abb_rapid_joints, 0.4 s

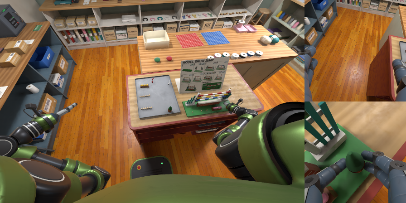R joints 65 24 53 60 -69 34, 460 -730 51, 51 -44 -74, -68 -73 -4, 24, tips 0 -21 145, 12 18 146, -12 21 147. L joints 56 -1 145 75 -112 76, 419 399 408, 81 14 -58, 17 -98 0, 126, tips 0 75 145, 12 -74 147, -12 -74 147. Torso joints 774. Base. Camera 99 -11 904, 51 -8 -86, -16 -99 0
T_ROB_R: MoveAbsJ [64.9,23.8,52.9,60.0,-69.4,33.6], vmax, fine, tool0;
T_ROB_R: g_MoveTo 23.6;
T_ROB_R: Set_thumb [0.0,-20.8,145.2];
T_ROB_R: Set_index [11.5,18.5,146.4];
T_ROB_R: Set_middle [-11.5,21.3,146.8];
T_ROB_L: MoveAbsJ [56.1,-1.0,145.5,75.5,-112.0,75.6], vmax, fine, tool0;
T_ROB_L: g_MoveTo 126.1;
T_ROB_L: Set_thumb [0.0,75.2,145.4];
T_ROB_L: Set_index [11.5,-74.1,146.5];
T_ROB_L: Set_middle [-11.5,-74.1,146.5];
Set_torso [773.8];
Set_base [0.0,0.0,0.0];

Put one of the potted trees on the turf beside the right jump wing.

T_ROB_R: MoveAbsJ [64.9,23.8,52.7,59.9,-69.3,33.6], vmax, fine, tool0;
T_ROB_R: g_MoveTo 33.8;
T_ROB_R: Set_thumb [0.0,-28.0,145.2];
T_ROB_R: Set_index [11.5,26.2,146.7];
T_ROB_R: Set_middle [-11.5,28.7,147.0];
T_ROB_L: MoveAbsJ [56.1,-1.0,145.5,75.5,-112.0,75.7], vmax, fine, tool0;
Set_base [0.1,0.1,0.0];
